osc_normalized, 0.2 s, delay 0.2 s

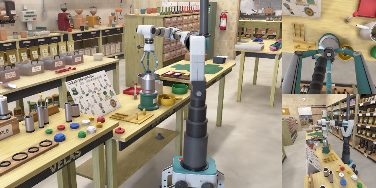R 347 -237 277, 0 0 -100, -73 -68 0, 44, tips 0 -28 199, 25 14 199, -25 14 200. Base. Camera 128 1944 773, 12 -95 -29, -99 -13 0

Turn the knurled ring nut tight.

[0.001, 0.002, -0.001, -0.003, 0.002, 0.619, 0.50, 0.000, 0.000, 0.000, 0.000, 0.000, 0.000, 0.000, 0.000, 0.000, 0.000, 0.000, 0.000]
